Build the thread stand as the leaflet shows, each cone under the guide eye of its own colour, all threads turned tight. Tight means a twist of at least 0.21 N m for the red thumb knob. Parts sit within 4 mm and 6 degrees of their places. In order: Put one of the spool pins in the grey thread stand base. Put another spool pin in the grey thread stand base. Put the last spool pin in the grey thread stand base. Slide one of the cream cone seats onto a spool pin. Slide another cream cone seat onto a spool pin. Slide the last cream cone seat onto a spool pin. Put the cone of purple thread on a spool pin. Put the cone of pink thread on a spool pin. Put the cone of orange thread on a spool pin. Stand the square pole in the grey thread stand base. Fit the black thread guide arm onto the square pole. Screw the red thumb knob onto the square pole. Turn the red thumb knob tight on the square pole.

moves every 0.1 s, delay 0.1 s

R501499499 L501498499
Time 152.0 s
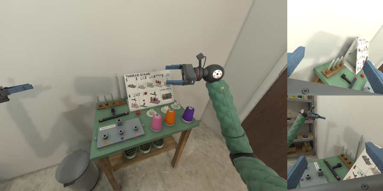C533 R527546369401507515512469594110e632644310 L349560363557507582581478446110e345657249

R501498499 L501497499
R501495499e498497501 L501494499e500496502
R501491499e498493500 L501491499e500492501
R501487498e498489500 L501487499e501488501
R502484498e498486500 L501484498e501485501
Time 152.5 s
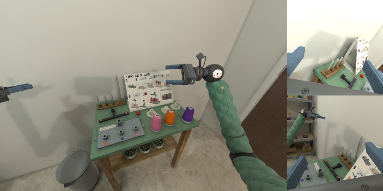C533 R526546369401507515512469594110e632644310 L349560363557507582581478446110e345657249

R502481499e498483500 L501479499e500481502
R501478499e498480501 L501476499e499478502
R501474499e499477503 L501473499e498476502
R501472499e499476504 L501472499e498475503
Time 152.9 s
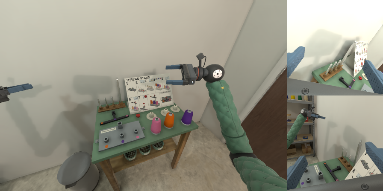C533 R527546369401507515512469594110e632644310 L349559363557507582581478446110e345656249

R501472499e498475504 L501472499e498475503
R501475499e498477502 L501474499e499476502
R501477499e498479500 L502477498e500478501
R502478499e498480500 L502478499e501479501
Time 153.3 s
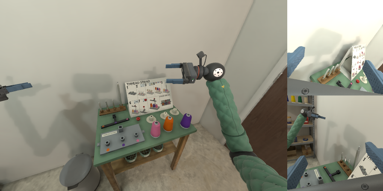C533 R526545369401507514512469594110e633643311 L349558363557507582581478446110e344656249

R502477498e498479501 L501477499e500478502
R501478498e498480500 L501477499e500478502
R501478499e498480501 L501477498e500478502
R501478499e498480501 L501477499e500478502
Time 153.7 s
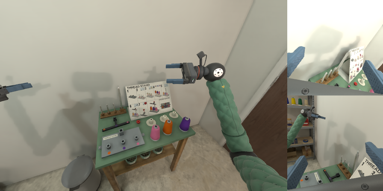C533 R527545369401507515512469594110e633643310 L349558363557507582581478446110e344656249

R502476499e498478502 L501475499e499477502
R501477499e498479501 L501476499e500478502
R501478499e498480501 L501477498e501479501
R501477498e498479501 L501476499e500478502
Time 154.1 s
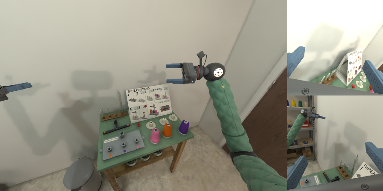C533 R527544369401507515512469594110e633643310 L349558363557507582581478446110e344656249

R502477498e498480501 L502477499e500478502
R502477499e498479501 L502477499e500478502
R501479499e497480501 L501478498e501479501
R501477499e497479501 L501476498e500478502
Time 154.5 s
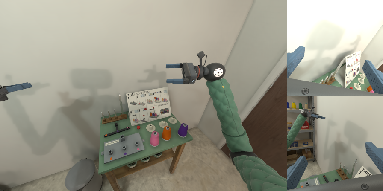C533 R527545369401507515512469594110e633643310 L349558363557507582581478446110e344656249

R501477498e498479501 L501477499e500478502
R502476499e498479502 L502476499e499477502
R502478499e498480501 L501477499e500478502
R502477499e498480501 L501476498e500478502
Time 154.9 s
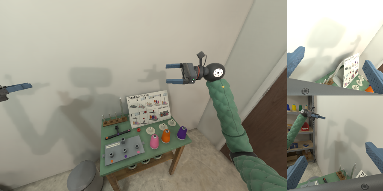C533 R527544369401507515512469594110e633643310 L349558363557507582581478446110e344656249

R501477498e498479501 L501476499e500477502
R501477498e498479501 L502476499e500478502
R501477498e498479501 L502477499e500478502
R502476499e498479502 L501476498e500477502
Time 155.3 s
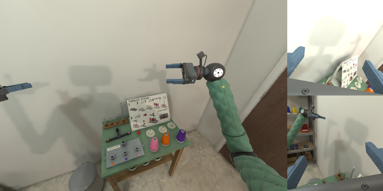C533 R526545369401507515512469594110e633643310 L349558363557507582581478446110e344656248

R502478499e497480501 L501477498e500478502
R501477499e497479502 L501476498e500477503
R501478498e498480501 L502477499e500478502
R502476498e498479502 L502476499e499477503
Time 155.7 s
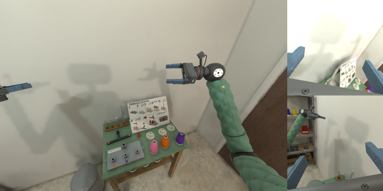C533 R527545369401507515512469594110e633643310 L349558362557507582581478446110e344656248

R502477499e498479501 L501477499e500478503
R502478499e497480501 L501477498e501478502
R501482499e497482498 L501481498e502480501
R501485498e497485497 L502484498e503483500
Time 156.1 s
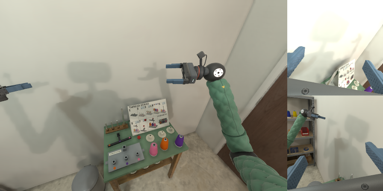C533 R527545369401507515512469594110e633643310 L349559362557507582581478446110e344656248

R501487498e497488499 L502487499e502487502
R502492498e497494501 L502491499e500492503
R502496499e498498502 L501495499
hold
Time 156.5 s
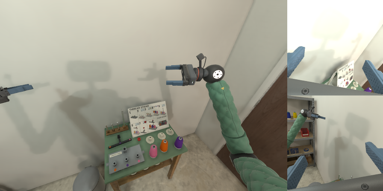C533 R527546369401507515512469594110e633644309 L349560362557507582581478446110e345657248

hold
hold
hold
L505505501498499501500
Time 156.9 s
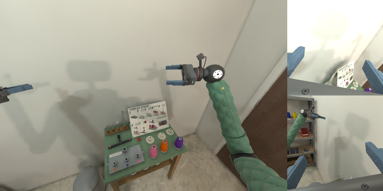C533 R527546369401507515512469594110e633644308 L349560362557507582581478446110e345657248

L509515506495497502492
L514528511492495503500
L518537515489494504485
L521544518488493504500e500502489
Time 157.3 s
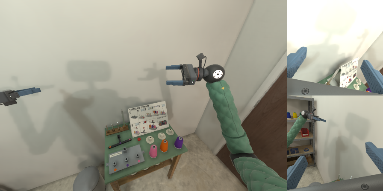C533 R527546369401507515512469594110e633644309 L353569366553516584584476452095e345657244

L522546519487493504494e500501492
L523548519486493504500e499499494
L522547518486492505494e496496496
L522547517486492505500e496497500
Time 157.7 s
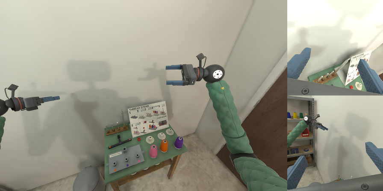C533 R527546369401507515512469594110e633644309 L361589375543534584590473465083e345658239

L521546517486493505493e497497505
L521546517486493504500e498497510
L522547518486492504494e500498513
L522546517487492505500e501499517
